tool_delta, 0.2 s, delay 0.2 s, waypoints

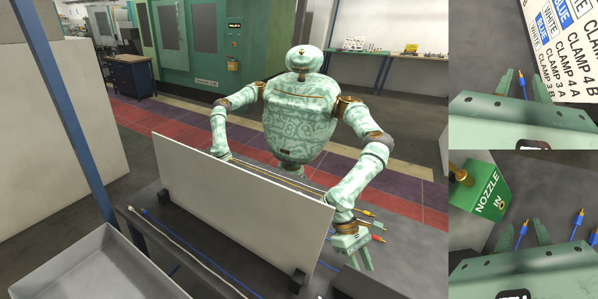R -150 643 771, -63 77 3, 5 1 100, 41. L 403 642 367, 33 76 -56, -87 1 -50, 40. Base. Camera 701, -1 52 86, 100 1 0

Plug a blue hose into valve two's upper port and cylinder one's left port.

R478490526501500500495 L476508524500500500489 B500500500
